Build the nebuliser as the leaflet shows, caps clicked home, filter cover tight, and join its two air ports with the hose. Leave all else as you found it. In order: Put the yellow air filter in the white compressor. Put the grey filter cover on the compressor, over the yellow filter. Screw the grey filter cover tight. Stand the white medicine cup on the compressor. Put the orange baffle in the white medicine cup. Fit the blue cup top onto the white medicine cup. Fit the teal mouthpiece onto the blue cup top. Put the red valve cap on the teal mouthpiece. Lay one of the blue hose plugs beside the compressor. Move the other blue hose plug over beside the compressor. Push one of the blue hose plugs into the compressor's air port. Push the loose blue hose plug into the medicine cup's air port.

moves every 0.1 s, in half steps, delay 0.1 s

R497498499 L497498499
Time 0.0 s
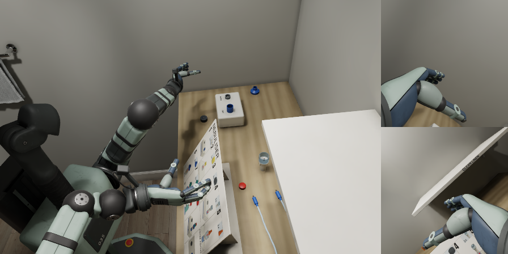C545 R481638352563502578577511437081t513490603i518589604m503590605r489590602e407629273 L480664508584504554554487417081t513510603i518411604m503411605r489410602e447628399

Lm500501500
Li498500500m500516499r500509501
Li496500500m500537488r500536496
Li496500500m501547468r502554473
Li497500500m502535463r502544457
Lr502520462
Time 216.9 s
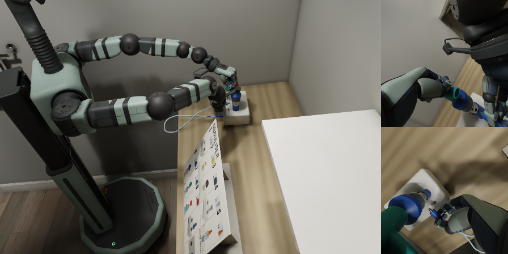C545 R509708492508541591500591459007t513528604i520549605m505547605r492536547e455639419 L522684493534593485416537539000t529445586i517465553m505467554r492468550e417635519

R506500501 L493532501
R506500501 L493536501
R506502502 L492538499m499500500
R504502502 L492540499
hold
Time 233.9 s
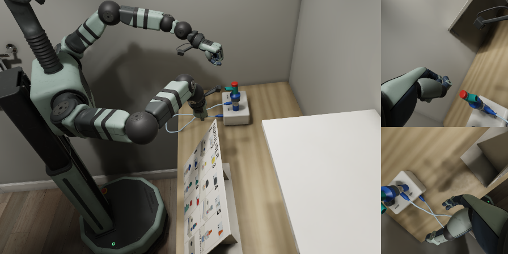C545 R489687471508541591499591459070t512498604i520580605m506580605r492534555e446629386 L509657498533593485415536539000t529445586i517465554m505466554r492468550e405601522

Lt489549518i502461549m499470547r498481546
Lt485553509i503446534m500450541r497450549
Lt488538500i501455510m501451521r498440531
Lt492520497i499478498m498473504
Li498491497m499486499r500481498
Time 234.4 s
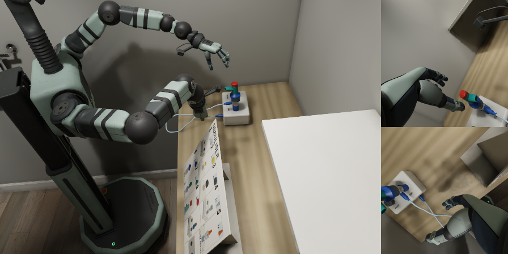C545 R489687471508541591499591459070t512498604i520580605m506580605r492534555e446629386 L509657498533593485415536539075t516506605i519417606m504419606r489421604e405601522

hold
R510504507
R540512517 Li500497499
R571518528
R590524534
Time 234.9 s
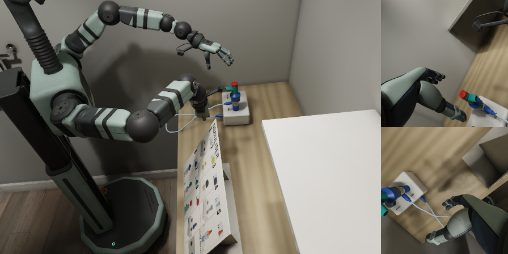C545 R495689473508541591499591459070t512498604i520580605m506580605r492534555e449629393 L508657498533593485415536539081t513510603i517414605m503410605r489410602e405601522

R590524534
R581522530
R561514526
R531506520
R508502517
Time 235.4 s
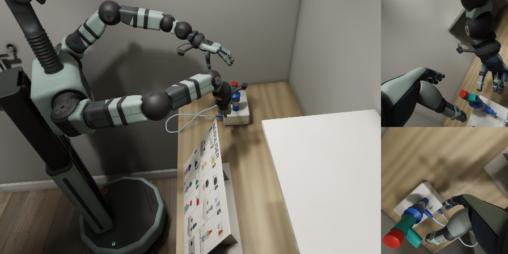C545 R515695481507541591499591459070t512498604i520580605m506580605r492534555e454632415 L509657498533593485415536539081t513510603i517412605m503410605r489410602e405601522

R496500514
R493498512
R491498511
R491498511
hold
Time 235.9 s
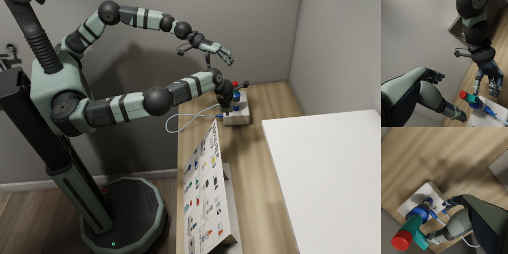C545 R515695483508541591499591459070t513498605i520580605m506580605r492534555e454632417 L509657498533593485415536539081t513510603i517412605m503410605r489410602e405601522

hold
hold
hold
hold
R503498482
R505496463
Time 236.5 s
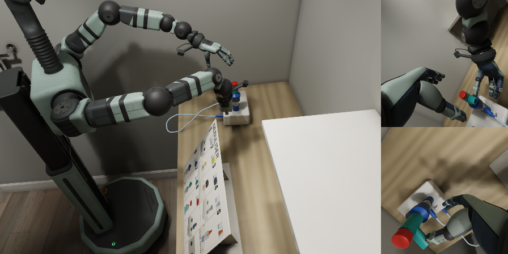C545 R515695484508541591500591459070t513498605i520580605m506580605r492534555e454632417 L509657498533593485415536539081t513510603i517412605m503410605r489410602e405601522

R471488455e496502444
R429476459
R407466458
R409466463
R424476474
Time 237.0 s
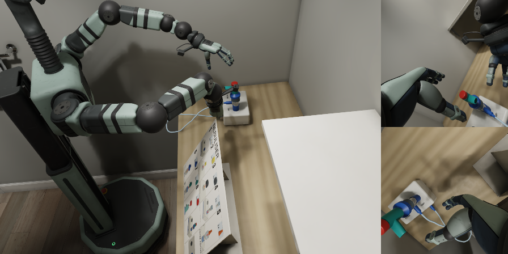C545 R503690473509541591500591459070t513498605i520580605m506580605r492534555e451631398 L509657497533593485415536539081t513510603i517412605m503410605r489410602e405601522

R448484484
R473492493
hold
hold
hold
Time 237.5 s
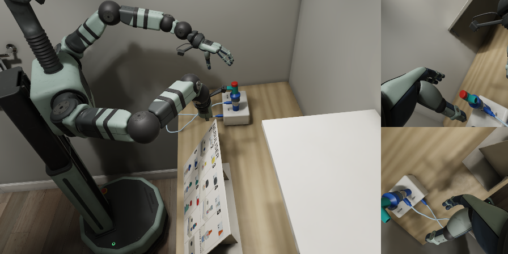C545 R494687469508541591499591459070t513498605i520580605m506580605r492534555e447630388 L509657498533593485415536539081t513510603i517412605m503410605r489410602e405601522

hold
hold
hold
hold
hold
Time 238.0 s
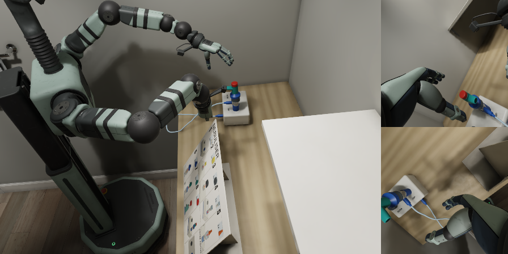C545 R494687469508541591499591459070t513498605i520580605m506580605r492534555e447630388 L509657498533593485415536539081t513510603i517412605m503410605r489410602e405601522

hold
hold
hold
hold
hold
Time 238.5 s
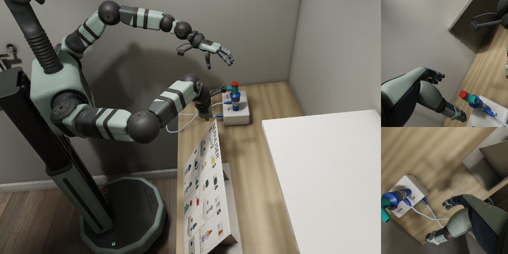C545 R494687469508541591499591459070t513498605i520580605m506580605r492534555e447630388 L509657498533593485415536539081t513510603i517412605m503410605r489410602e405601522

done
